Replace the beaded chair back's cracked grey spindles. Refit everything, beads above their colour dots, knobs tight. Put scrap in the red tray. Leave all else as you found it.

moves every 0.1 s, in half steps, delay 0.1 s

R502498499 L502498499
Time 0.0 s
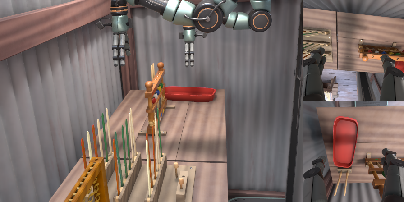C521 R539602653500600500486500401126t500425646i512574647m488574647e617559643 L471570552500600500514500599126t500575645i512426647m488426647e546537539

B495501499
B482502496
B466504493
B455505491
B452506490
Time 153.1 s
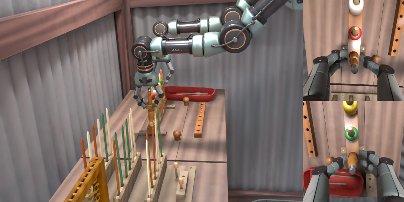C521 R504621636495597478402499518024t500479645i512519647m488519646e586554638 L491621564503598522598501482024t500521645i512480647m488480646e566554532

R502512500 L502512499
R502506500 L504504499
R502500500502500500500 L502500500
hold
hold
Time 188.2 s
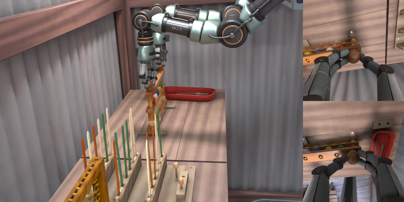C521 R504600635500600500543500590021t500478645i512517647m488516647e583552629 L491600565500600500441500419021t500520646i512482647m488482646e567551542

R502496499500604500500 L504498501500604500500
R502498499500606500500 L504498501500606500500
R502498499500608502500 L504498501500608500500
R502496499500600502500t500508497i500491497m500493498 L504498499500600500500
R502496499500562500500 L504498499500562500500
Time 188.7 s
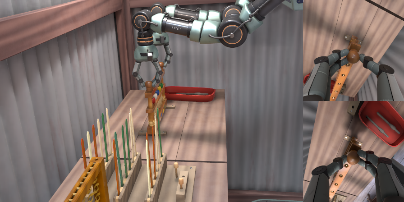C521 R504600635500600500599500515022t500478645i512517647m488516647e583552629 L491600565500600500400500503021t500520646i512482647m488482646e567551542

R502496499500522500500 L504498499500522500500
hold
Rt500509497
Rt500506498i500493498m500495498 Lt500489497i500508498m500507498
R502498499500498500500t500502499i500498499m500498499 L504498499500498500500t500496499i500503499m500502499
Rt500499500i500501500m500501500 L504498499500496500500t500501500i500499500m500499500
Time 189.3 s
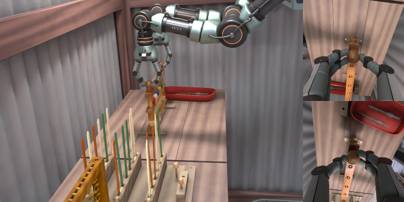C521 R504600635500600500600500506023t500477645i512517647m488516647e583552629 L491600565500600500401500513022t500521646i512482647m488482646e567551542

R502496499500496500500t500498500i500502500m500502500 L504498499t500502500i500498500m500498500
R502498500500488500500t500497500i500503500m500503500 L504498499500490500500t500503500i500496500m500497500
R502498500500454500500t500496500i500503500m500504500 L502498499500454500500t500503500i500495500m500496500
R504498501500416500500t500498500i500503500 L502498499500416500500t500503499
R504498499500398500500t500501500i500503500m500503500 L502496499500398500500i500498500
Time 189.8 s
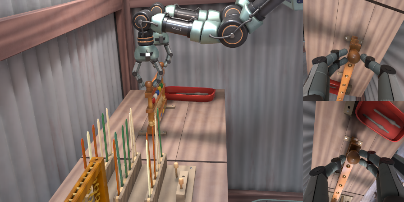C521 R504600635500600500592500540031t500473645i512521647m488521647e583551629 L491600565500600500402500478031t500526646i512477647m488478646e567551542

R504498499500396500500i500503500m500504500 L502496499500394500500t500500499i500499500m500498500
R502498499500396500500 L502498500500394502500
R502498500500394500500 L502498500500394502500t500499500
R502498500500394500500 L502498500500396500500
R504498501500394500500 L502496499500394500500
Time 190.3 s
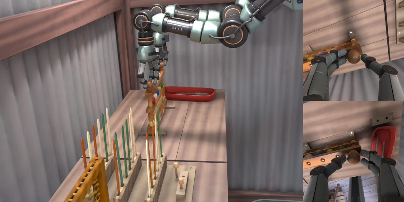C521 R504600635500600500517500599033t500475645i512524647m488525647e583551629 L491600565500600500465500406033t500525645i512476647m488476646e567551542

R504498499500396500500 L502496499502396500500
R502498499498394500500 L504498499502394500500
R502496499498396500500 L502498499500396500500
R502496500500396502500 L502498499500396500500
R504498501500394502500 L502498500500394500500
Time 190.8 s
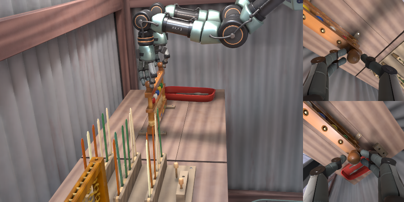C521 R504599634500600500434500575033t500475645i512524647m488525647e583551629 L491600565500600500551500414032t500525645i512476647m488476646e567551542

R504498499500394500500 L502498500500394500500
R502498499500394500500 L502496500500394500500
R502498499500396500500 L504498499500396500500
R502498500500394500500 L504498499500396500500
R502498500500394500500 L502498499500394500500
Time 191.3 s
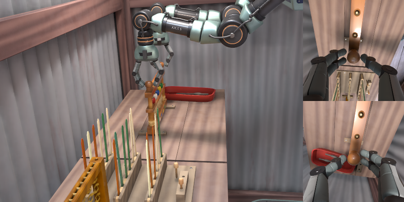C521 R504600634500600500403500476033t500475645i512524647m488525647e583551629 L491600565500600500600500505032t500525645i512476647m488476646e567551542

R502498500500394500500 L502498499502394500500
R504498499500392500500 L502498499500392500500
R504498499500394502500 L502498499500394500500
R502498499500396502500 L502496500500396500500
R502498500500394500500 L504498501500394500500
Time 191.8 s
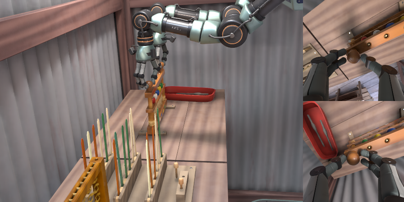C521 R504600634500600500467499405033t500475645i512524647m488525647e583552629 L491600565500600500550500587032t500525645i512476647m488476646e567551542

R502496500500394500500 L504498501500394500500
R502496500500394500500 L502498499500394500500
R502498499502394500500 L502498499500394500500
R504498499500394500500 L502498499500394500500
R504498499500396500500 L502498499500396500500
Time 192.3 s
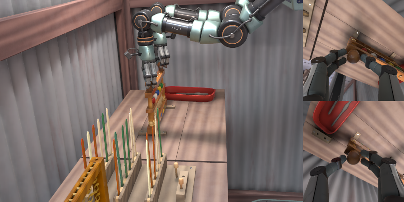C521 R504600634500600500562500421033t500475645i512524647m488525647e583551629 L491600565500600500454500589032t500525645i512476647m488476646e567551542

R502498500500396502500 L502498499500396500500
R502498499500400500500 L504498501500400500500
R502498500500438500500 L504498501500438500500
hold
hold
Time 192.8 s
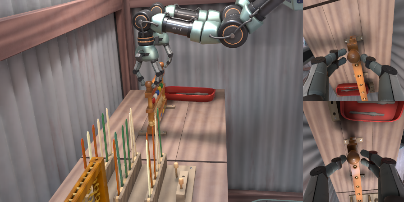C521 R504600635500600500597500477033t500475645i512524647m488525647e583551629 L491600565500600501409500541032t500525645i512476647m488476646e567551542

R504498499500500500500 L502496499500500500500
hold
Rt500504500i500495500m500495500 Lt500496500i500505500m500504500
Rt500505500m500494500 Li500506500
R502496499500502500500t500502500i500494500m500494500 L502498499500502502500t500496500m500505500
Rt500499500i500494500m500494500 Lt500501500i500506500m500505500
R504498499i500494500m500494500 L504498499500500500500i500503500m500505500
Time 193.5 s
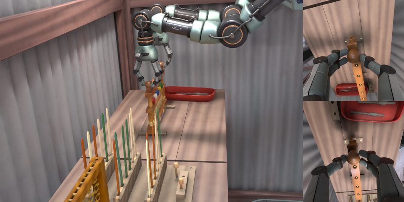C521 R504600635500600500597500476025t500477646i512519647m488519647e583551629 L491600565500600500409499542025t500522645i512481647m488480646e568552542

Ri500500499m500494500 Li500501499m500505500
Rt500504499i500498499m500498499 L502498500500502500500m500505500
R500498500500502500500t500510497i500494498m500496498 Lt500496499i500504499m500501499
R500498500500510500500t500512496i500492497m500494497 L500498500500510500500t500491498i500508498m500504498
R502498500500546500500t500510497i500492498 L500498500500546500500t500487496i500511497m500508497
